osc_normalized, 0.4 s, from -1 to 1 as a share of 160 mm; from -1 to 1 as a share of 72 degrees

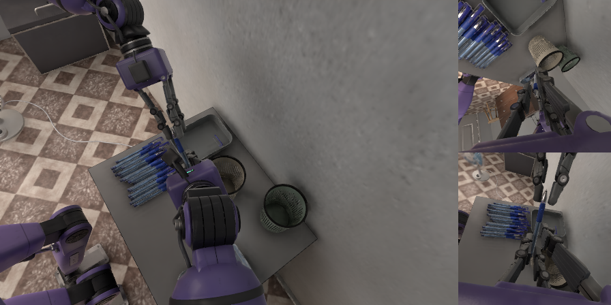R 482 -65 786, 22 64 -73, 98 -17 14, 9. L 494 22 827, -3 -75 -67, 90 -30 30, 17. Camera 372 -296 1347, 33 34 -88, 82 -57 8

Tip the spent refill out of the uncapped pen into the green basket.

[0.000, 0.000, 0.000, 0.000, 0.000, 0.000, 1.00, 0.043, -0.036, 0.042, -0.020, -0.493, -0.447, 0.73]
